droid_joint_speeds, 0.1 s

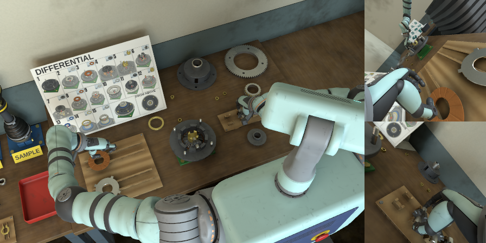R joints 43 51 -67 112 42 -80 98, 452 -168 36, 1 -1 -100, 100 5 0, 23, tips 13 15 104, 12 64 105, 6 36 56. L joints 44 58 -51 56 147 -88 -76, 475 365 40, 0 -9 -100, 0 100 -9, 18, tips 14 -18 91, 14 -61 92, 5 -36 62. Torso joints 301. Base. Camera -156 301 1180, 49 -18 -85, -37 -93 -1

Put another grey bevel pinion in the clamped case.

[0.05, 0.06, 0.05, 0.12, 0.14, -0.12, 0.02, 0.90, 0.000, 0.000, 0.000, 0.000, 0.000, 0.000, 0.000, 0.000, -0.012, 0.00, 0.00, 0.00, 0.00, 0.00, 0.00, 0.00, 0.77, 0.000, 0.000, 0.000, 0.000, 0.000, 0.000, 0.000, 0.000, 0.000, 0.000, 0.000, 0.000, 0.00]
